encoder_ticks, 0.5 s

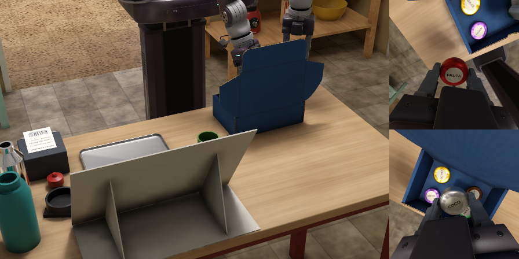R joints -32 20 60 75 22 4 -26, 435 53 132, 29 22 -93, 58 -81 0, 55. L joints 6 20 34 109 0 17 -44, 377 225 172, 0 0 -100, -61 -79 0, 55. Torso joints 785. Base. Camera 1811 -703 963, -78 31 -54, 38 92 -2
1683,2275,2729,2902,2303,2093,1757,55,2121,2271,2437,3287,2049,2241,1543,55,785,0,0,2048

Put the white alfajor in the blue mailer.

1685,2466,2790,2653,2341,2087,1717,53,2122,2270,2437,3288,2051,2241,1541,52,786,0,0,2048
